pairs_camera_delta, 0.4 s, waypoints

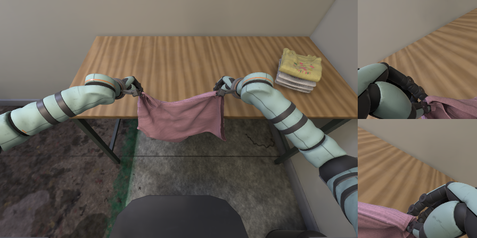R 148 -100 625, -33 40 86, 8 -89 44, 0, tips 12 38 102, 22 44 104, 4 47 104. L -150 -99 625, 33 39 86, 9 89 -44, 0, tips 15 -37 103, 19 -47 106, 4 -43 104. Base. Head 0 52. Camera 616, 0 -56 -83

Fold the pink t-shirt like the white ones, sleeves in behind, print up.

R: position x=-2 y=-27 z=+33 rotation rx=+2.0 ry=+1.5 rz=+0.4 thumb thumb_x=+4 thumb_y=+20 thumb_z=-11 index index_x=-5 index_y=-13 index_z=-7 middle middle_x=+0 middle_y=-6 middle_z=-3 | L: position x=-3 y=-27 z=+33 rotation rx=+1.6 ry=-1.2 rz=-0.3 thumb thumb_x=+1 thumb_y=-23 thumb_z=-12 index index_x=-4 index_y=+21 index_z=-10 middle middle_x=+0 middle_y=+6 middle_z=-3 | base forward=+0 left=+0 turn_left=+0.0 | head pan=-0.1 tilt=+0.0
